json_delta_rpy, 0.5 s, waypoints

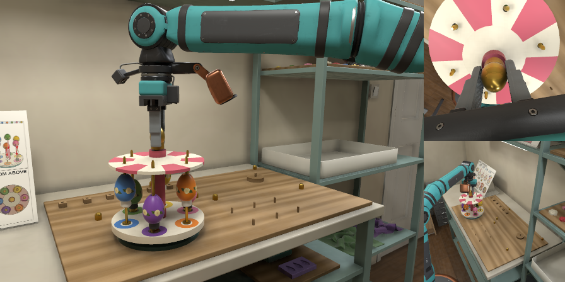R 400 551 218, 0 0 -100, 97 -25 0, 31. Base. Camera -261 583 318, 96 -22 -16, -22 -98 1

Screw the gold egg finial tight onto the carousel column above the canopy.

{"arm": {"position": {"x": -0.5, "y": 0.7, "z": -0.2}, "rotation": {"roll": 0.3, "pitch": 0.2, "yaw": 6.3}, "grip": 0.41}}
